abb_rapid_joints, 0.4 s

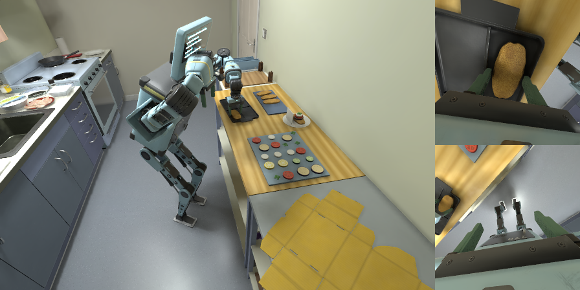R joints 154 21 -77 114 131 -98 100, 296 -45 306, 0 0 -100, 0 -100 0, 110. L joints -14 109 32 140 90 -72 8, 332 318 31, 0 0 -100, -81 -58 0, 67. Torso joints 391. Base. Camera 725 -986 823, -30 72 -62, 94 35 -6
T_ROB_R: MoveAbsJ [153.7,21.5,-77.1,114.2,131.3,-97.6,99.5], vmax, fine, tool0;
T_ROB_R: g_MoveTo 110.0;
T_ROB_L: MoveAbsJ [-14.4,109.1,32.0,140.4,90.0,-71.6,7.6], vmax, fine, tool0;
T_ROB_L: g_MoveTo 67.2;
Set_torso [391.0];
Set_base [0.0,0.0,0.0];

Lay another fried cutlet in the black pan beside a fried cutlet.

T_ROB_L: MoveAbsJ [-8.3,105.7,32.3,133.1,96.1,-77.7,9.3], vmax, fine, tool0;
Set_base [0.1,-0.2,0.0];
